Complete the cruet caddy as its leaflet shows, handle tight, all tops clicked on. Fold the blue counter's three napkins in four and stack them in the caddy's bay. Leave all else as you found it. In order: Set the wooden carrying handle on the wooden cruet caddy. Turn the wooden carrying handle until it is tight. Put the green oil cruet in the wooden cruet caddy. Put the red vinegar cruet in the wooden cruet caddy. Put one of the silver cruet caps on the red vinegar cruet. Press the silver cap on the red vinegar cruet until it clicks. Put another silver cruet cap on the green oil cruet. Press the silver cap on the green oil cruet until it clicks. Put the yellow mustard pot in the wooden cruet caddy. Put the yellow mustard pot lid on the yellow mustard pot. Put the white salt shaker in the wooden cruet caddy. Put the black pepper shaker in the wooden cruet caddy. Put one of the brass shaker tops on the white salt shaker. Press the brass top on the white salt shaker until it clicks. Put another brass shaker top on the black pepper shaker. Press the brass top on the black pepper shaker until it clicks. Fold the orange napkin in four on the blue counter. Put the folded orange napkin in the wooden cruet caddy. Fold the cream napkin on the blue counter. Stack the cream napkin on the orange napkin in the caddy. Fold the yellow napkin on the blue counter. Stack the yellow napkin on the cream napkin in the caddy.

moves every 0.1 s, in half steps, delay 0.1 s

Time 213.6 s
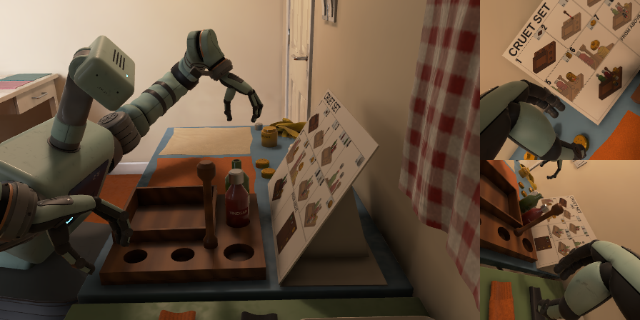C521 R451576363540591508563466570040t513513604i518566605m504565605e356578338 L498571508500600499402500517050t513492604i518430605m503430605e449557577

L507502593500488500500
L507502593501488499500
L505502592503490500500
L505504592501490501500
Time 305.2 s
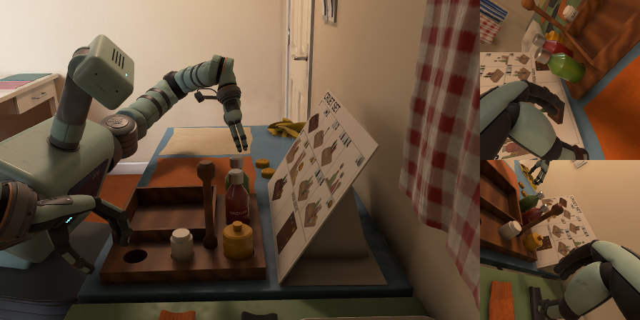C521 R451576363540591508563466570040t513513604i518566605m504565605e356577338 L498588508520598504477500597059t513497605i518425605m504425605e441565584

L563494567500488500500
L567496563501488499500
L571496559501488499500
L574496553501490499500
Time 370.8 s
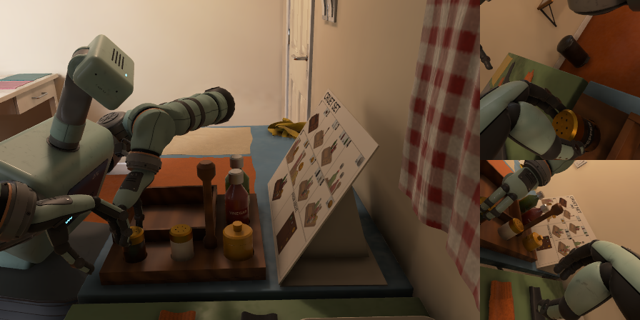C521 R451576363540591508563466570040t513513604i518566605m504565605e356577338 L445599412501600500529499596040t513488605i518435605m503435605e481561501

Lt499500500i500501500m501500500
Lt500494499i500503500m500501500
Lt500489498i500505499m500502499
Lt501486497i500508498m500504498
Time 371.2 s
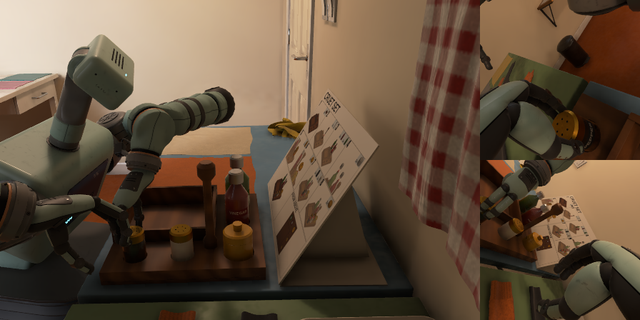C521 R451576363540591508563466570040t513513604i518566605m504565605e356577338 L445599412501600500529499596038t513487605i518437606m504436605e481562501

Li499509498m500505499
Lt501486498i499510498m500507499
hold
hold
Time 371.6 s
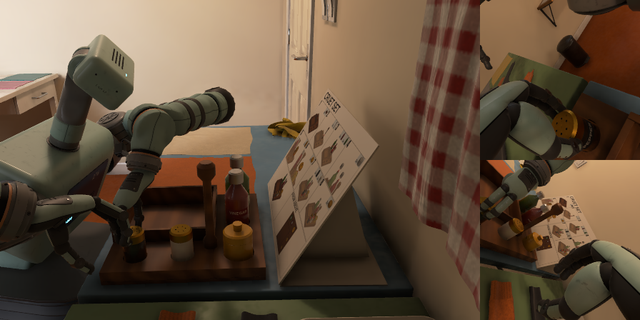C521 R451576363540591508563466570040t513513604i518566605m504565605e356577338 L445599412501600500529499596036t513485604i518438605m503437605e481562501

hold
L499494501
L499490501
L497488503
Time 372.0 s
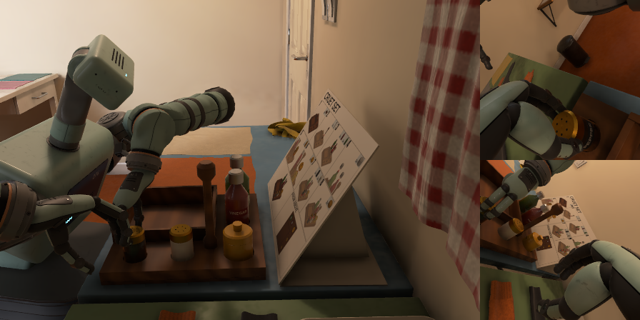C521 R451576363540591508563466570040t513513604i518566605m504565605e356577338 L445599412501600500529499596036t513486605i518438605m503438605e481561501

L497490503
hold
L500494503
hold
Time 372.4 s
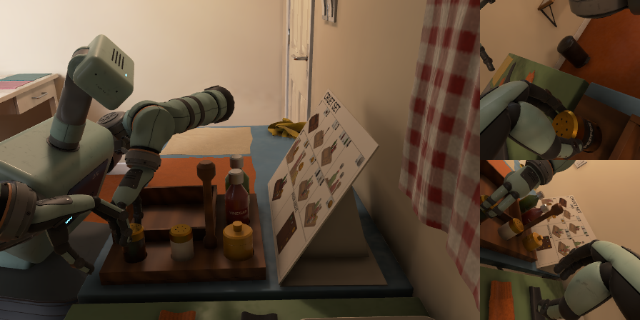C521 R451576363540591508563466570040t513513604i518566605m504565605e356577338 L445598412501600500529499596036t513486605i518438605m503438605e481561501

hold
L497500503
L497502503
L499504501
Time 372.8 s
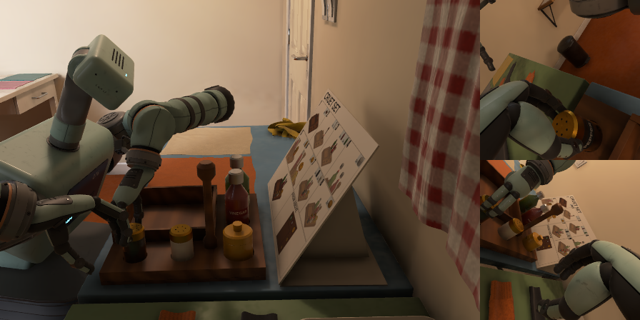C521 R451576363540591508563466570040t513513604i518566605m504565605e356577338 L445598413501600500529499596036t513486605i518438605m503438605e481561501

L499502501
hold
L497498503
hold
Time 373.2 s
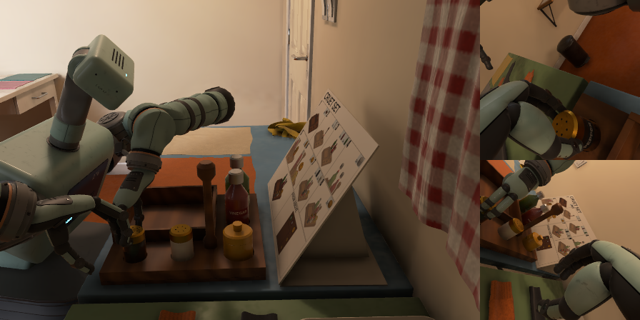C521 R451576363540591508563466570040t513513604i518566605m504565605e356577338 L445599413501600500529499596036t513486605i518438605m503438605e481561501

hold
Lt501489498i500507499m500504499
Lt500496500i500502500m500501500
Lt500501500i500499500m500499500
Lt500501500i500499500m500499500
Lt500502500i500498500m500498500
Lt500502500i500498500m500498500
Lt500505500i500494500m500494500
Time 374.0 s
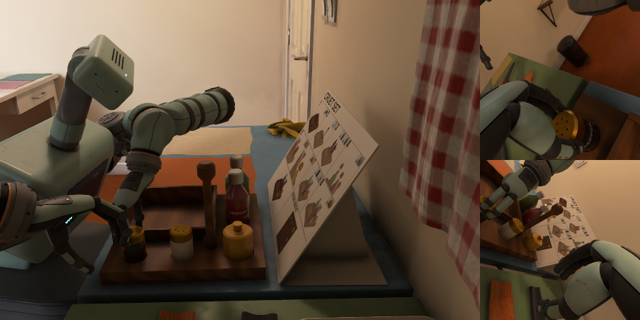C521 R451576363540591508563466570040t513513604i518566605m504565605e356577338 L445599413501600500529499596041t513488605i518435605m503435606e481561501

Lt500508500i500491500m500491500
Lt500506500
Lm501496500
hold
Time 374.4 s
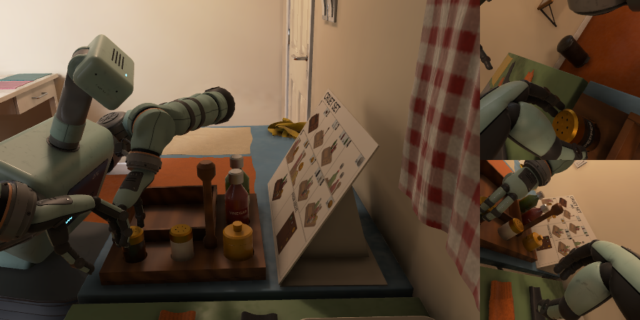C521 R451576363540591508563466570040t513513604i518566605m504565605e356577338 L445599413501600500529499596056t513495605i518427605m503427606e481561501

hold
L499488501
L499478501
L501468507
L504462513
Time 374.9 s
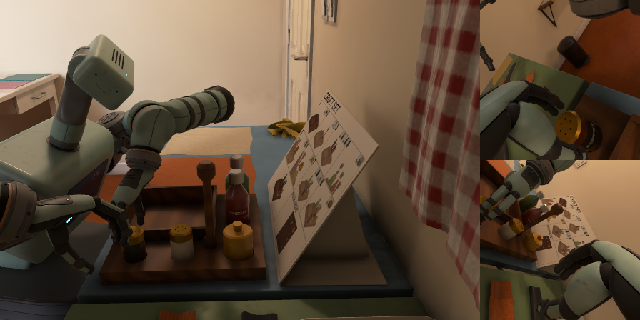C521 R451576363540591508563466570040t513513604i518566605m504565605e356577338 L445596413501600500529499596056t513495605i518426605m504427606e480559502

L513470524
L520484537
L522492538
L517494531
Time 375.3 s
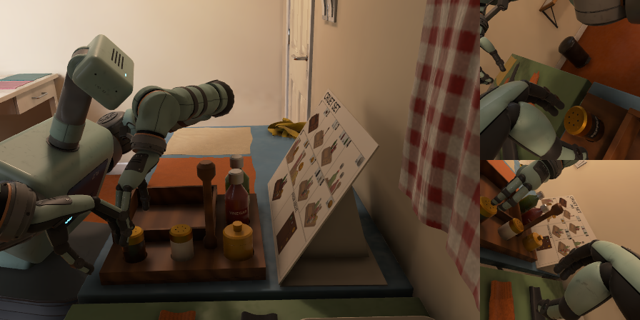C521 R451576363540591508563466570040t513513604i518566605m504565605e356577338 L449591418501600500529499596056t513495605i518426605m504427606e481559509

L510494521
L506494514
L503496508
hold
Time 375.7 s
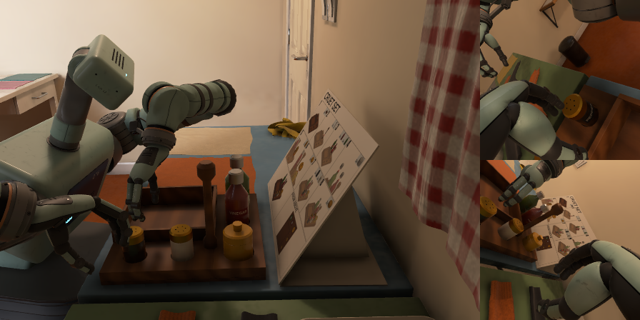C521 R451576363540591508563466570040t513513604i518566605m504565605e356577338 L451591422501600500529499596056t513495605i518426605m504427606e482559512

hold
hold
B496501502
B485502509
B471503517
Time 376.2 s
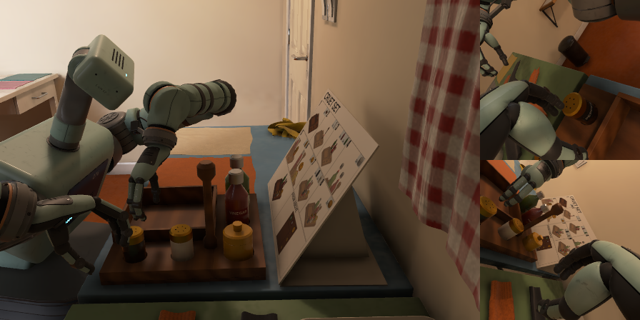C521 R451577363539592509563467570040t513513604i518566605m504565605e355577338 L451591423501600501528499596056t513495605i518426605m504427606e479559514

B458505524
B449506529
B445506531
B448505530
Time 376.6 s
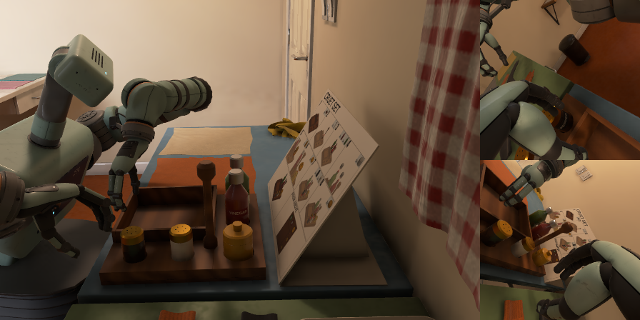C521 R438576376539591511557466575040t513513604i518566605m504565605e345577344 L434590436502600500521499598056t513495605i518426605m504427606e453559529

B455505526
B466504520
B481502512
hold
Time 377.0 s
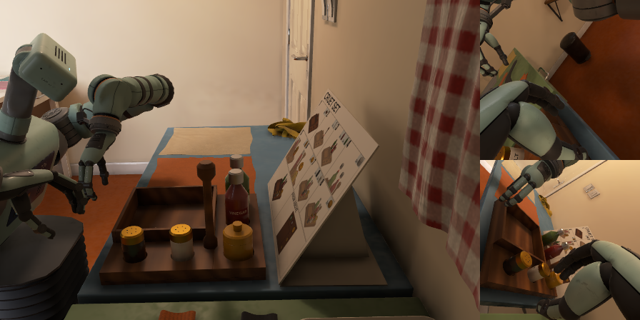C521 R427576386538591514551466579040t513513604i518566605m504565605e338577346 L418590445502600501514499599056t513495605i518426605m504427606e434560539

hold
hold
hold
hold
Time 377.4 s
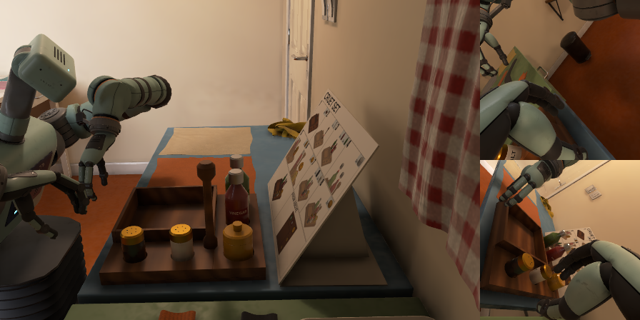C521 R428577386538592514551467579040t513513604i518566605m504565605e338577346 L420591445501600501513499599056t513495605i518426605m504427606e435559539

hold
hold
hold
hold
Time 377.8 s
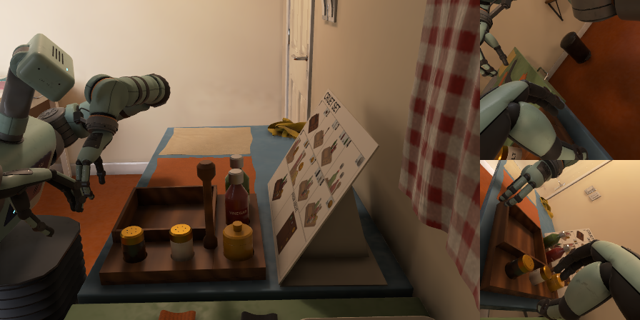C521 R427576386538591514551466579040t513513604i518566605m504565605e338577346 L419591445501600501513499599056t513495605i518426605m504427606e435559539

hold
Rt500497500i500503500m500503500 L502496510500496500500t500496500i500505500m500505500
L507498521500490500500
L513498532500484500500
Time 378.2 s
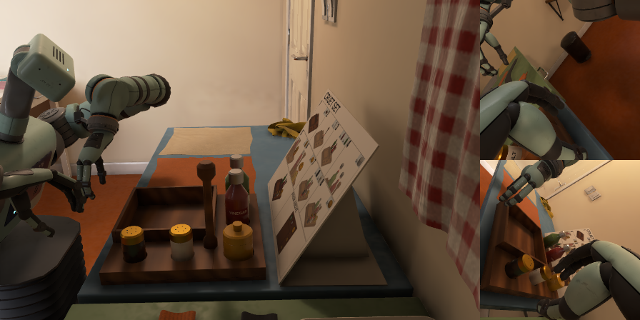C521 R427576386538591514551466579042t513512604i518567605m504567605e338577346 L419591446501600501511499599053t513494605i518429605m504429606e434559541

R499496504 L517496542500480500500t500501500i500501500m500501500
R502496513499502501500 L523496553500476500500t500495500i500504500m500502500
R506498525500506503500 L528496563500472500500t500499500i500501500m500500499
R513498544501510504500 L530496566500468500500t500497500i500503500m500502500
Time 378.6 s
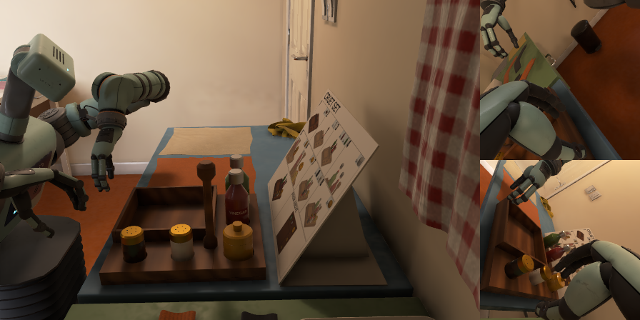C521 R428576388537592514552467579046t513510604i518569605m504568605e339576346 L424591457501600501494499600046t513491605i518433605m504432606e431557554

R519498561501514507500 L532496568500466500500t500500499i500498500m500499500
R525498575502518510500 L530496566500468500500
R529500585500522511500 L530496566500468500500i500498500
R531500589500522511500 L532496568501468499500
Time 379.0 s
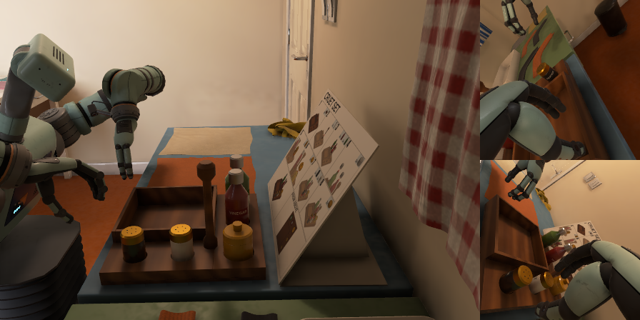C521 R433577402532594510564471571046t513510604i518569605m504568605e349567345 L431590471500600500470500595046t513490604i518432605m504432605e424556568

R531500589502522510500 L530496566501468499500
R532500590502522510500 L530496566500468500500
R531500592502522510500 L530496566500468500500
R531500592502524510500e657488534 L530498566500468500500t500500501
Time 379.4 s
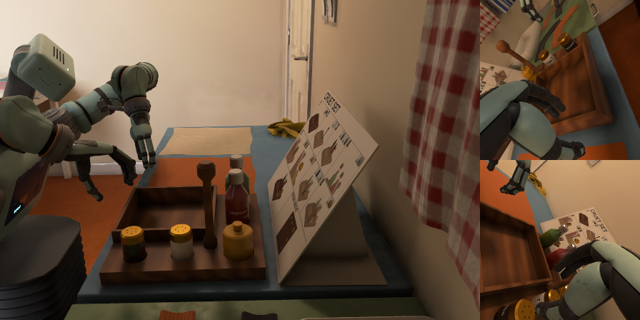C521 R440578421525597505577477560046t513510604i518569605m504568605e377560346 L439590486500600500447500585046t513490604i518431605m504431605e415556580

R532498590503524511500e648480555 L530496566500468500500
R529498590502522510500e631476569 L529496568500468500500
R529500590500522511500e616472582 L529496568501468499500
R531502589500522511500 L529496565501468499500
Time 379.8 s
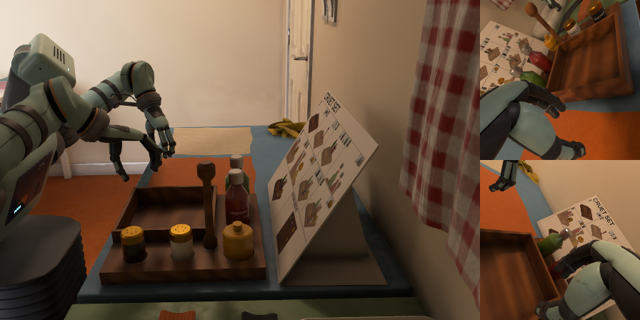C521 R447578441517599502588484545046t513510604i518569605m504568605e406555361 L446590501500600500428500569046t513490605i518431605m504431605e406557588

R531502589502522510500 L529496565500468500500
R531504589503524511500 L530496566501468501500
R531506586502524510500 L530496563500468500500
R532514584502522510500 L530498563501466499500
